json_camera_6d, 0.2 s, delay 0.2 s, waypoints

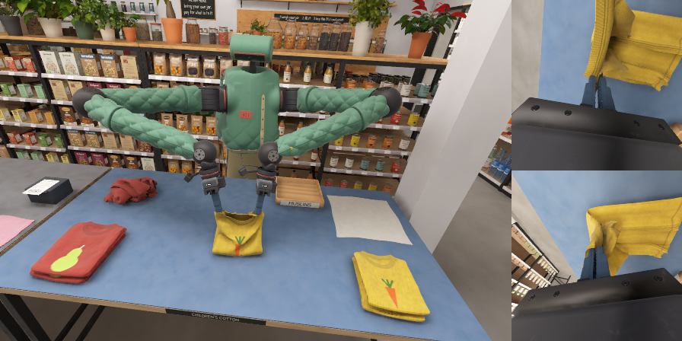R -133 139 867, 21 96 17, -2 -17 99, 2. L 8 145 871, -20 97 16, -3 -17 99, 6. Base. Camera 711, 5 -87 -49
{"right": {"position": [-0.133, 0.139, 0.867], "rotation": [-0.977, 0.214, 0.013, -0.024, -0.170, 0.985], "gripper": 0.002}, "left": {"position": [0.008, 0.145, 0.871], "rotation": [-0.979, -0.194, -0.059, -0.026, -0.170, 0.985], "gripper": 0.006}, "base": [0.000, 0.000, 0.000]}

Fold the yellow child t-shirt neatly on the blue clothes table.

{"right": {"position": [-0.133, 0.135, 0.887], "rotation": [-0.977, 0.212, 0.015, -0.023, -0.175, 0.984], "gripper": 0.000}, "left": {"position": [0.008, 0.141, 0.891], "rotation": [-0.979, -0.196, -0.057, -0.023, -0.172, 0.985], "gripper": 0.007}, "base": [0.000, 0.000, 0.000]}
